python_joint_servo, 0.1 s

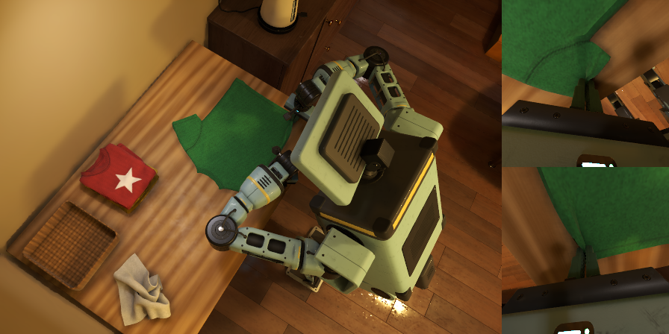R joints 114 50 -80 123 81 -94 -21, 454 -208 14, 7 0 -100, 100 4 7, 5. L joints 118 25 -87 130 83 -97 50, 364 70 14, 6 3 -100, -80 -60 -7, 5. Torso joints 281. Base. Camera 273 606 1412, 13 -36 -92, -82 -56 10
right.servo_j([1.984, 0.875, -1.391, 2.146, 1.416, -1.646, -0.361])
right.gripper.move(0.005)
left.servo_j([2.065, 0.445, -1.515, 2.261, 1.447, -1.688, 0.878])
left.gripper.move(0.005)
torso.move(0.281)
base.move(0.000, 0.000, 0.000)

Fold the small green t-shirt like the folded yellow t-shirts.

right.servo_j([1.980, 0.871, -1.395, 2.135, 1.412, -1.643, -0.366])
right.gripper.move(0.007)
left.servo_j([2.064, 0.449, -1.516, 2.254, 1.445, -1.687, 0.868])
left.gripper.move(0.006)
